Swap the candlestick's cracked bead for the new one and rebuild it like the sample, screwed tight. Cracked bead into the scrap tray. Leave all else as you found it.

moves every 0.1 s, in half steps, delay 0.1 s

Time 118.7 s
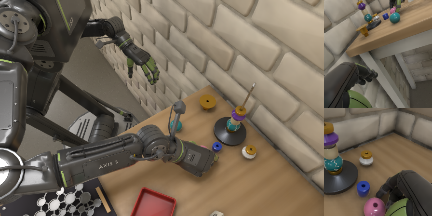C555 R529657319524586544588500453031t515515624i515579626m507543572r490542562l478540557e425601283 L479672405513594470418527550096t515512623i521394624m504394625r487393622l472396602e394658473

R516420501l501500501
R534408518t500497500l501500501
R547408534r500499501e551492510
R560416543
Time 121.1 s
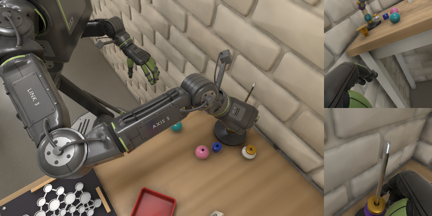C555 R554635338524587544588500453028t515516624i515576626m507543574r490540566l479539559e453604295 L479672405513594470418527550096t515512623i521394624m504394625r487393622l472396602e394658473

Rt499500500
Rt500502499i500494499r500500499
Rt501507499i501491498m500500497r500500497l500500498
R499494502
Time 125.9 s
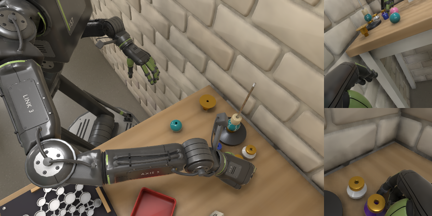C555 R554658311524587544588500452036t515512624i515581625m507544573r490540564l479539558e445609292 L479672405513594470418527550096t515512623i521394624m504394625r487393622l472396602e394658473

R486430503t501513499i501491499m500500497r500500498l501501498
R487420523t500501500i500499500m500500501r500500501l501500501
R493424553t500504500i500495500m500500501r499500500l501500500
R498434575t499497501i499502501m500500502r500500502l500500502e518480502
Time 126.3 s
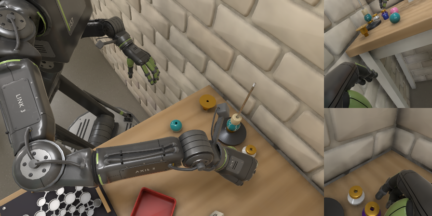C555 R551645312524587544588500452024t516521624i516575625m506544572r490540564l479540558e443605289 L479672405513594470418527550096t515512623i521394624m504394625r487393622l472396602e394658473

R499448584r500500501l500500501
R499464574i500502500
R496478555t500499500
R497488534
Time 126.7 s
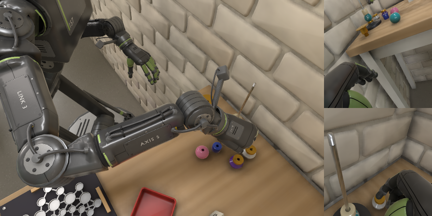C555 R551634328524587544588500452027t515518625i515576626m506544574r490540566l479539560e447602291 L479672405513594470418527550096t515512623i521394624m504394625r487393622l472396602e394658473

R497494515
hold
hold
R506512516
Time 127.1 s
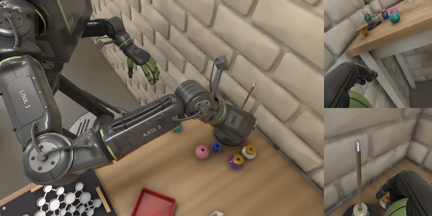C555 R551633332524587544588500453027t515518625i515576626m506544574r490540566l479539560e448602291 L479672405513594470418527551096t515512623i521394624m504394625r487393622l472396602e394658473

R513528531t500504500i499496500
R515534534t500505499i500495499r500500499l500500499
R513530528t500505500i500495500r499500500l500499500
R506518516t500511500i500488500r499500500l500499500
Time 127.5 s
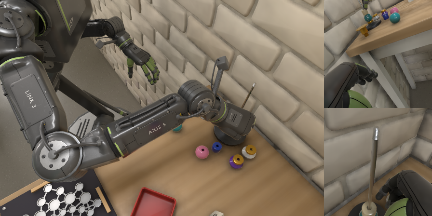C555 R553638337523587544588500453023t515520624i515573625m506544574r490540566l479539560e451605294 L479672405513594470418527550096t515512623i521394624m504394625r487393622l472396602e394658473

Rt500510500r500500501l500500501
Rt500504499i500495499r500500499l500501500
Rt501507497i502493497m500500497r500500497l501501498
Rt501511497i502489497r500500497
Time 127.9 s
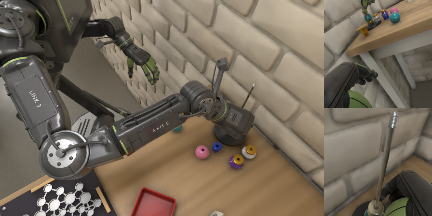C555 R554641338524587544588500453013t515527625i515566626m506544574r490540566l478539560e452607295 L479672405513594470418527551096t515512623i521394624m504394625r487393622l472396602e394658473

R499494502m500500497r500500497l501500497
R499478502m500500497r500500497
R499458502i501490497m500500497r500500497l501500498
R499428502m500500497r500500497l500500498
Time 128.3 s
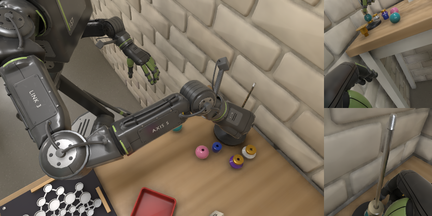C555 R554639338524587544588500453012t515528624i515565626m507544570r490540562l479539557e452606295 L479672405513594470418527550096t515512623i521394624m504394625r487393622l472396602e394658473

R499400502m500500497l500500498e512458496
R498384503m500500497r500501497l500500498e516452498
R498380503e519452503
R499382504t501511497m500500497r500501498l500501498e523454508
